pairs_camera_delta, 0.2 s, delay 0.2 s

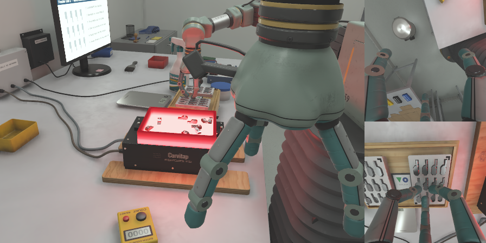R 36 -107 1112, -1 90 45, -68 32 -66, 17, tips 0 -17 147, 15 8 147, -14 8 147. L 85 69 294, -2 89 45, 5 -44 89, 142, tips 0 82 147, 71 -41 147, -71 -41 147. Base. Camera 517, 2 -89 -45

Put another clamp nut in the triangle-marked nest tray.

R: position x=+5 y=-7 z=-74 rotation rx=+0.8 ry=-26.5 rz=-17.3 grip=+1 thumb thumb_x=+0 thumb_y=+0 thumb_z=+0 index index_x=+1 index_y=+0 index_z=+0 middle middle_x=-1 middle_y=+1 middle_z=+0 | L: position x=+0 y=+0 z=+0 | base forward=+0 left=+0 turn_left=+0.0
